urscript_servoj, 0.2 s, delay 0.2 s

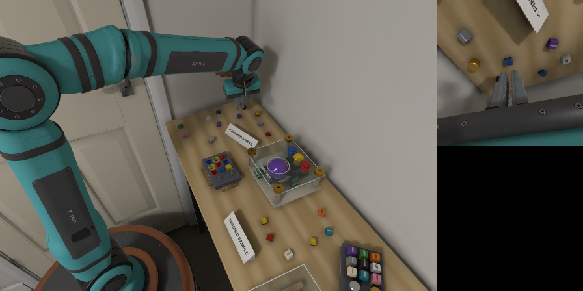R joints -7 3 108 16 62 -70, 683 134 58, 9 26 -96, -94 33 0, 7. Camera 213 -483 632, 36 61 -70, 82 -57 -7
servoj([-0.1272, 0.0512, 1.8886, 0.2791, 1.0855, -1.2193])
rq_move(238)

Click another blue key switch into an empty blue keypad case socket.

servoj([-0.1288, 0.0689, 1.9194, 0.2888, 1.0435, -1.2511])
rq_move(235)
